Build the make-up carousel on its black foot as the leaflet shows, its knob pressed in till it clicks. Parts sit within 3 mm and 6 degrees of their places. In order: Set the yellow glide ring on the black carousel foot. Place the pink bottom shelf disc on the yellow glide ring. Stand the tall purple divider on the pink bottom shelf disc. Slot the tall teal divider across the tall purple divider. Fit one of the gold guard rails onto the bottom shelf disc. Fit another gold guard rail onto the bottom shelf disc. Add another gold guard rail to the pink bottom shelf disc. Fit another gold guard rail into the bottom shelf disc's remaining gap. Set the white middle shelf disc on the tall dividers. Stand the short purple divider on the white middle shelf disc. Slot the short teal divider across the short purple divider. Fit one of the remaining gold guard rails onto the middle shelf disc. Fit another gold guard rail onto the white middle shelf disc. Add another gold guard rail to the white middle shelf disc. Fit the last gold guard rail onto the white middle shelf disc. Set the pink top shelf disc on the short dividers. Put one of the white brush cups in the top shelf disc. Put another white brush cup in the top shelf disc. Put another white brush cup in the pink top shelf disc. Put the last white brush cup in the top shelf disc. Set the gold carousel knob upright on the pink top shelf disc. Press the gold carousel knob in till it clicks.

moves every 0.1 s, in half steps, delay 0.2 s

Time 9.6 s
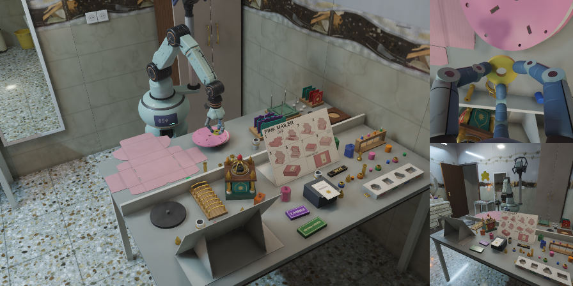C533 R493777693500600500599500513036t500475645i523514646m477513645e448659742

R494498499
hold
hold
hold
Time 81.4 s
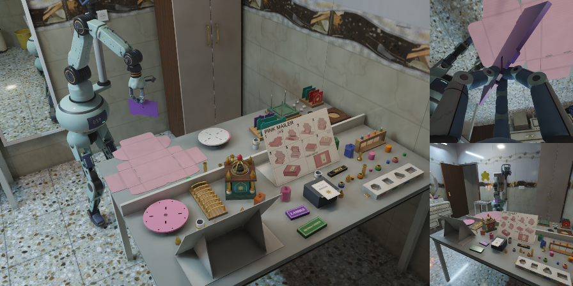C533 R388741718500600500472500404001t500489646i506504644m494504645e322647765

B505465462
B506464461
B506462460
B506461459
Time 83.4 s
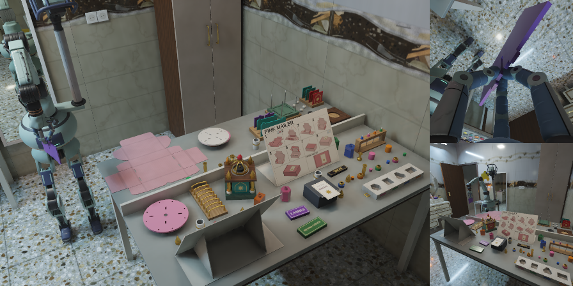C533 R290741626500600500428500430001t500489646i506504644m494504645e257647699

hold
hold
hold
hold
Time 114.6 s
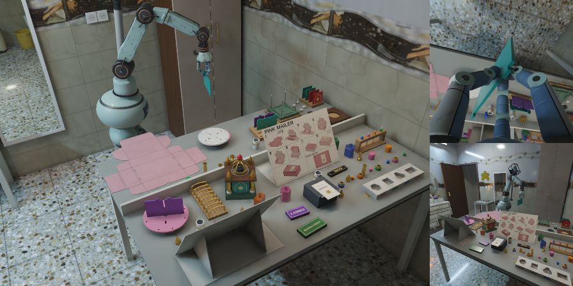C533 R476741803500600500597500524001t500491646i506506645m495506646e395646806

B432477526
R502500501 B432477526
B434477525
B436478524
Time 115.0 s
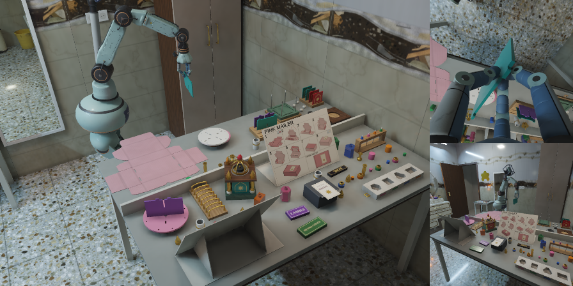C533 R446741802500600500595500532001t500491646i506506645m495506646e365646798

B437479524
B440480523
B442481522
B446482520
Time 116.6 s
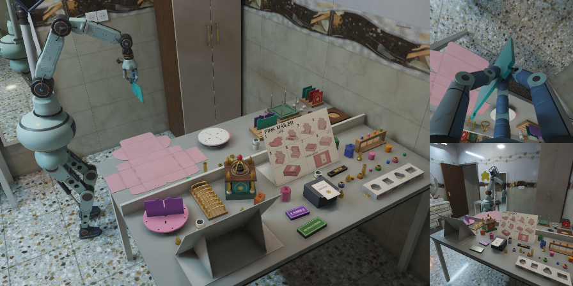C533 R368740786500600500586500551001t500491646i506506645m495506646e290646766

B499496495
B497493490
B496489486
B495485482
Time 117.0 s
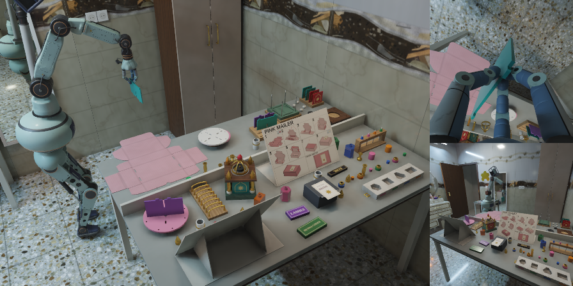C533 R368741785500600500586500551001t500491646i506506645m495506646e289646765

B494482478
B493479474
B492476470
B490474467
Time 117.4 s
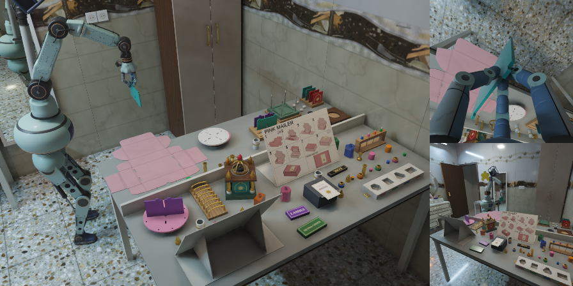C533 R369741771500600500589500546001t500491646i506506645m495506646e290646756

B489471464
B489470462
B489468459
R500500500498500499500 B488466457
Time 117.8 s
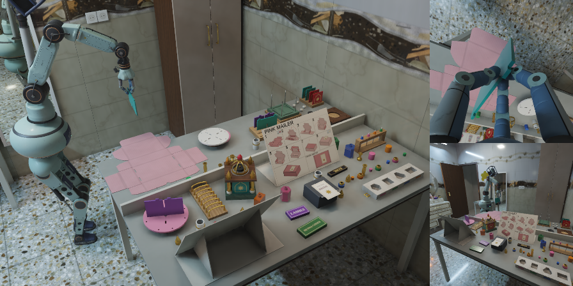C533 R369741747500600500593500537001t500491646i506506645m495506646e289646739

B487464455
R498498499 B486463453
B486462452
B486462452
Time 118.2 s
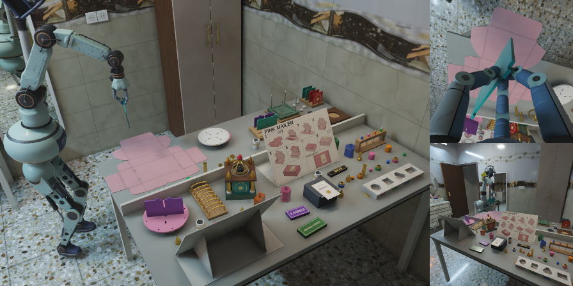C533 R367741715500600500597500524001t500491646i506506645m495506646e286646718

B486462452
B487463453
B487464454
B487464454
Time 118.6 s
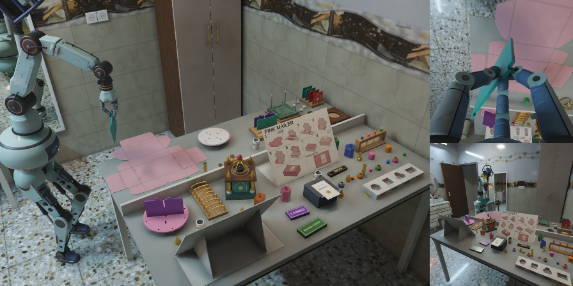C533 R358741680500600500600500510001t500491646i506506645m495506646e279646695

B488466457
B488467459
B489469461
B490471464
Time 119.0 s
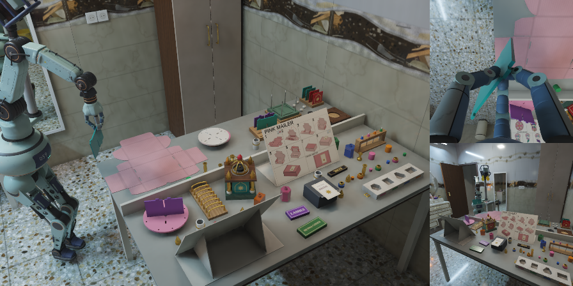C533 R346741648500600500600500496001t500491646i506506645m495506646e269646674

B490474467
B491476469
B493479473
B494481477
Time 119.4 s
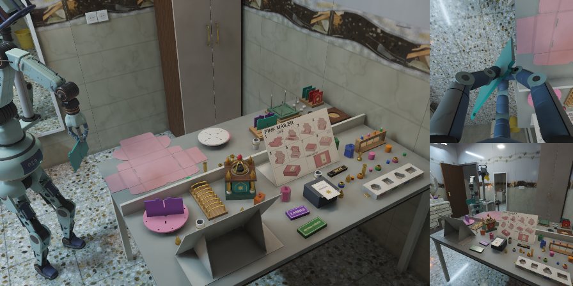C533 R332741624500600500599500485001t500491646i506506645m495506646e259646659

B495485482
B496489485
B498492490
B499495494
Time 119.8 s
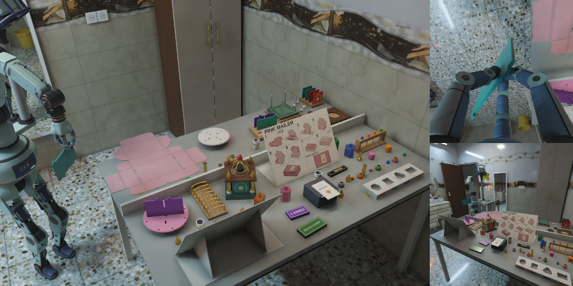C533 R322741609500600500597500477001t500491646i506506645m495506646e252646649

hold
hold
hold
hold
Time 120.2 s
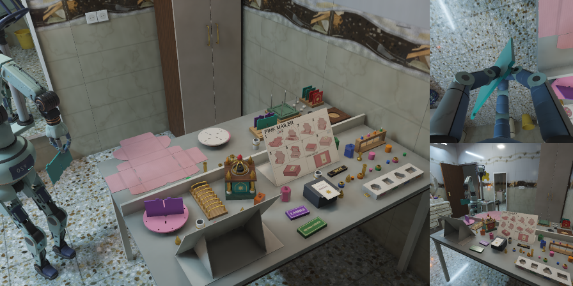C533 R319741605500600500597500475001t500491646i506506645m495506646e250646647

hold
hold
B503499500
B510498500
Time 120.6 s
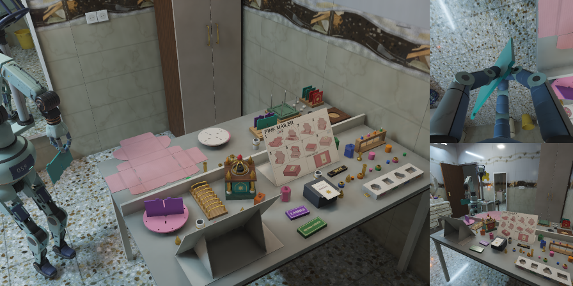C533 R319741605500600500597500475001t500491646i506506645m495506646e250646647

B518496501
B527493501
B534491501
B541490502
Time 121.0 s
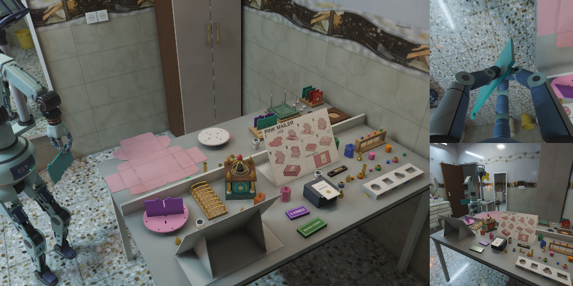C533 R322740603501600499597499475001t500491646i506506645m495506646e253646644

B547488502
B553487502
B558486502
B561485503
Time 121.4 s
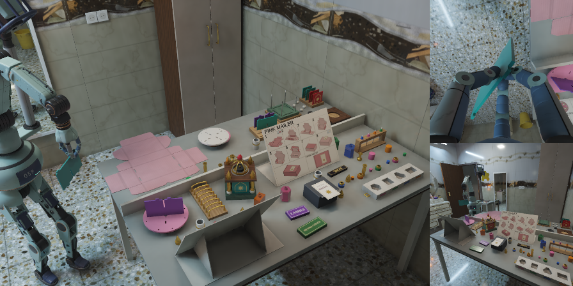C533 R336740592501600499597499476001t500491646i506506645m495506646e267646633

B564484503
B567483503
B568483502
B568483502
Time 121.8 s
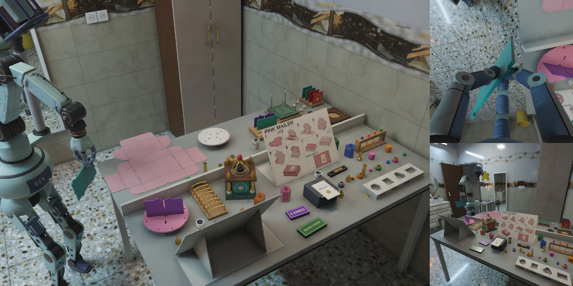C533 R358740575500600499597499477001t500491646i506506645m495506646e288646615

B565484503
B564484503
B560485502
B556486502
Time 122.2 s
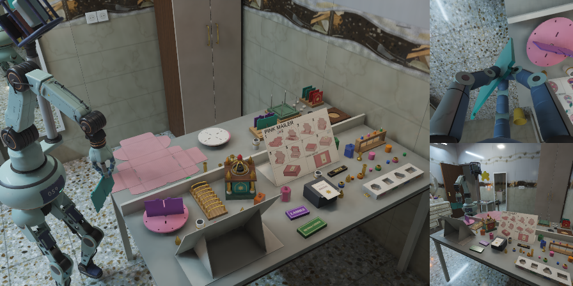C533 R382741555500600500597500478001t500491646i506506645m495506646e312646595

B552487502
B546489502
B540490502
B534492501
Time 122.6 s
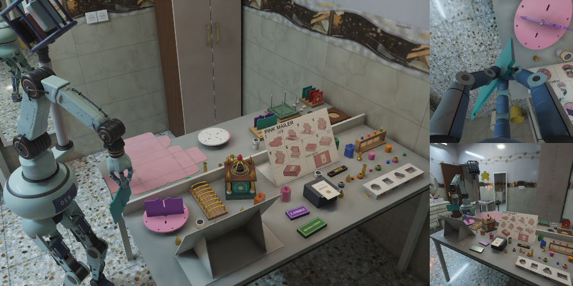C533 R403741539500600500598500478001t500491646i506506645m495506646e332646579

B526494501
B517496501
B509497500
hold
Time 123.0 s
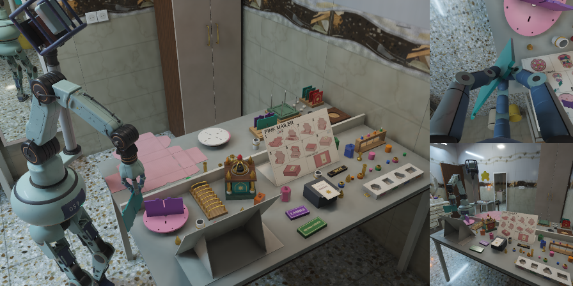C533 R416741529500600500598500479001t500491646i506506645m495506646e344646569

hold
hold
hold
hold
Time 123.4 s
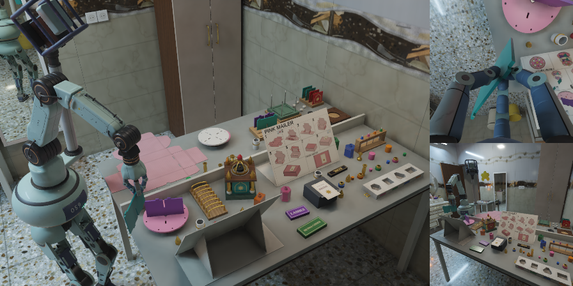C533 R417741528500600500598500479001t500491646i506506645m495506646e346646568

hold
hold
R507506524497496501500
R516514550497492501500
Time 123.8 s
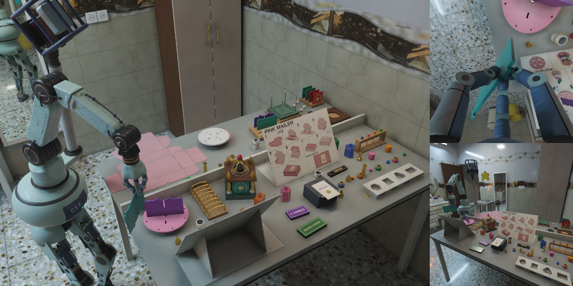C533 R417741528500600500598500479001t500491646i506506645m495506646e346646568

R523520574497488501500
R526524593496484503500
R530526602496482503500
R530530606496482503500
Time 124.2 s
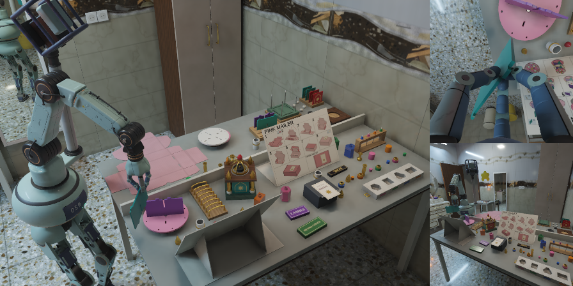C533 R420744538500600498599500484001t500491646i506506645m495506646e347646571

R529532596496484503500
R524534584496486503500
R520530566497490501500
R516528557497490501500
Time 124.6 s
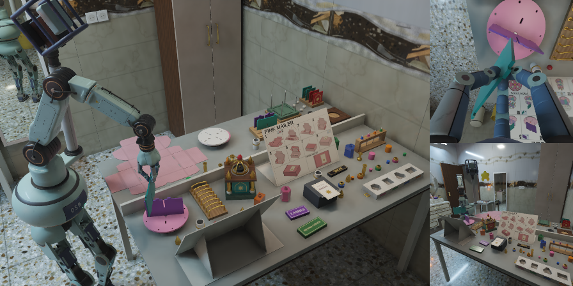C533 R426750561498600494600502497001t500491646i506506645m495506646e352647578

R514522545499492502500
R509518533500494500500
R506510517500498500500
R502502505
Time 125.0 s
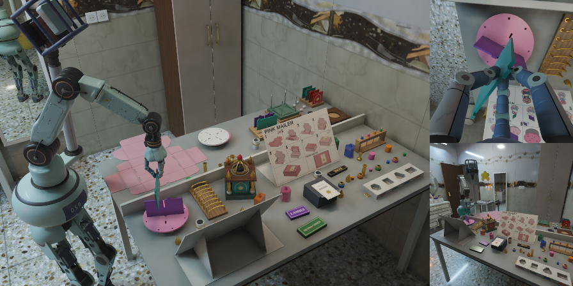C533 R430756574497600492600503505001t500491647i506506645m495506646e357650583

hold
hold
R509514505500498500500
R517528507498498499500
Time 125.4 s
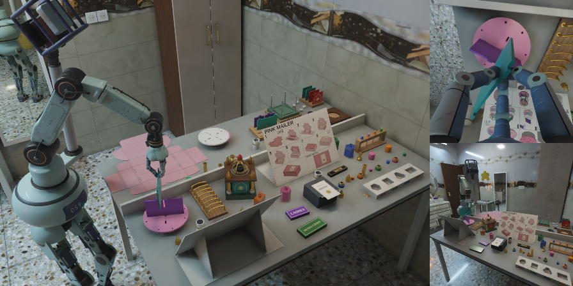C533 R430758576497600492600503505001t500491647i506506645m495506646e358650584

R513538505498498499500
R503542502
R500544500
R500542500
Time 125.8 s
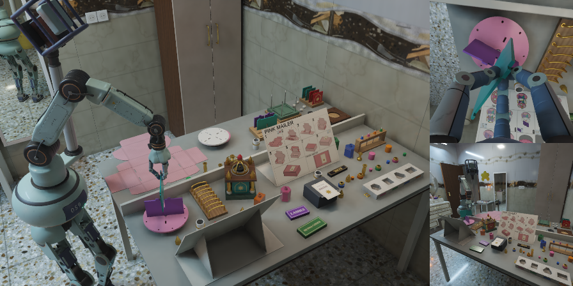C533 R433763577498600491600503507001t500491646i506506645m495506646e362653584

R500544500
R498544499
R498544499
R500540500
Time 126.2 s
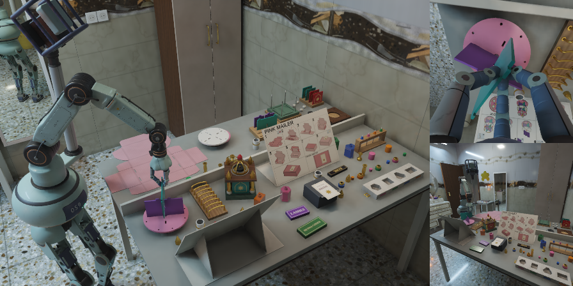C533 R433773577498600491600503507001t500491647i506506645m495506646e366657584

R500534500
R500526500
R500514500
hold
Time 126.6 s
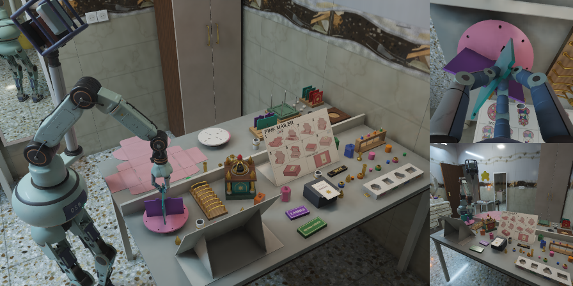C533 R433782577498600491600503507001t500491647i506506645m495506646e370660584

hold
R500502500
R500504500
hold
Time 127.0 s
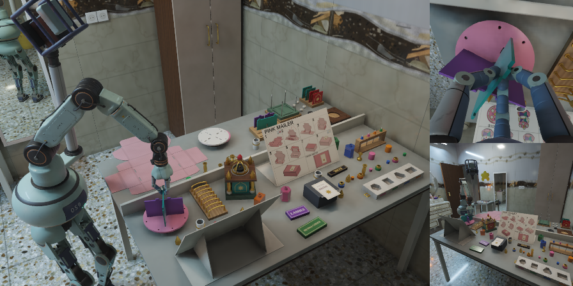C533 R433784577498600491600503507001t500491647i506506645m495506646e371661584

hold
hold
R499502502
R500506500
R500508500
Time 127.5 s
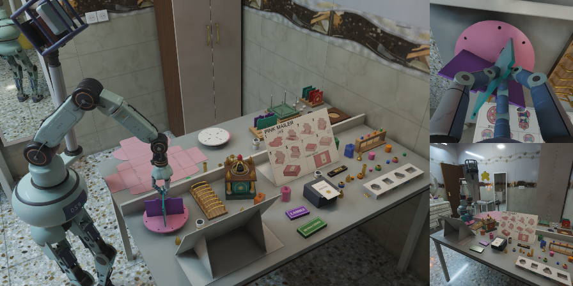C533 R433784577498600491600503507001t500491647i506506645m495506646e372662584

R500506500
R500506500
R500508500
R500508500
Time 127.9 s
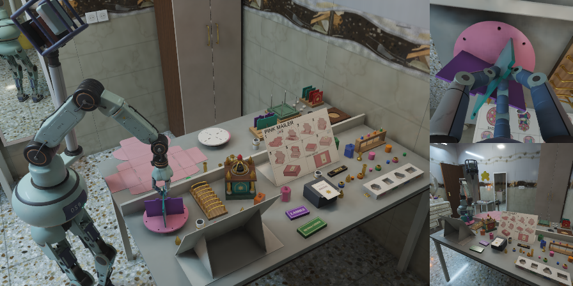C533 R433786577498600491600503507001t500491647i506506645m495506646e372662584

R500506500
R500500500
hold
R500500500
hold
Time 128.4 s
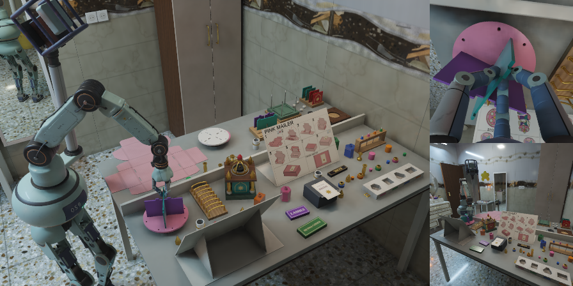C533 R433787577498600491600503507001t500491646i506506645m495506646e373663584

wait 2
Rt500520488i480487485m521485483
Rt500509495i491494494m510493493
Rt500499500i501500500m499500500
Rt500497500i502501500m498501500
Rt500496500i504502500m496502500
Rt500495500i504502501m493503500
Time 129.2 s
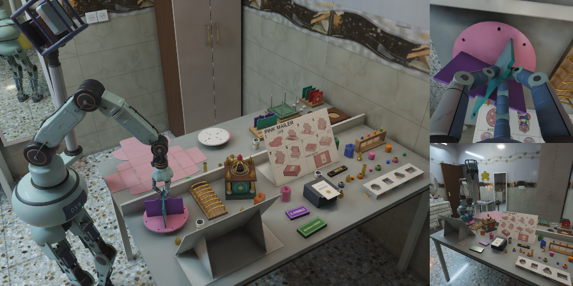C533 R433787577498600491600503507004t500489647i507506645m494507646e373663584

Rt500495500i505501501m492502500
Rt500497499i504501501
Rt500499500
Ri502500501
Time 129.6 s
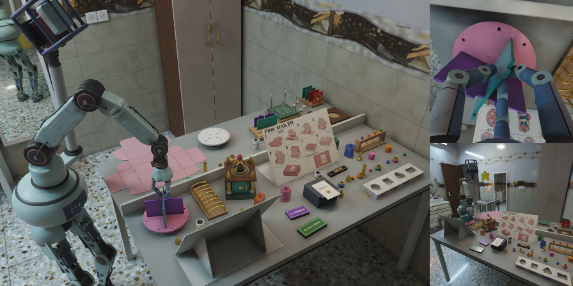C533 R433787577498600491600503507015t500483647i512508646m487509646e373663584

R503500499m500499500
hold
R502500501
hold
hold
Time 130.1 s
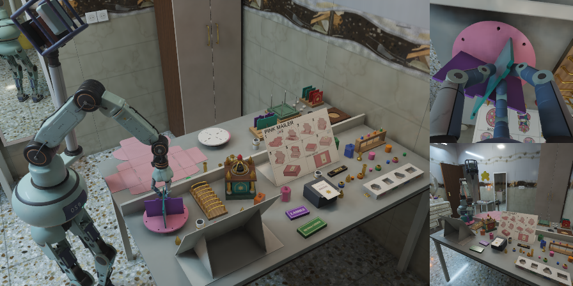C533 R433787577498600491600503507018t500482647i515508647m486508646e373663584

R503474502500496500500
R510448508502488501500
R525440521503464504500
R542448532504442505500
R551460540504430505500
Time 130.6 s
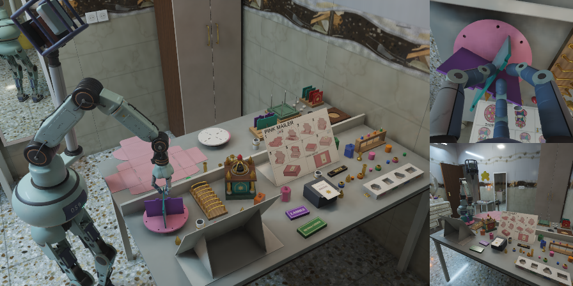C533 R434781578498600492599503511018t500482647i515508647m486508646e371661584

R553472541504424505500
R555486542505424503500
R555496542505424503500
R553508541505424503500
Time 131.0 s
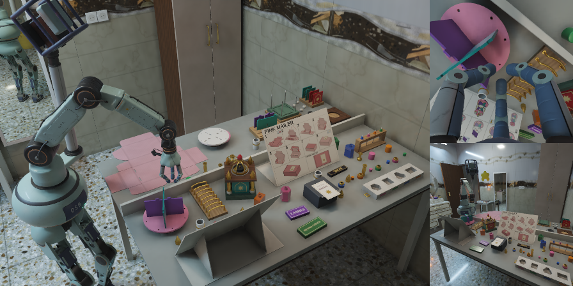C533 R444772586498600493582505558018t500482647i515508647m486508646e372662588

R555516542506424501500
R555528542506424501500
R551534540504426500500
R548536538504432500500
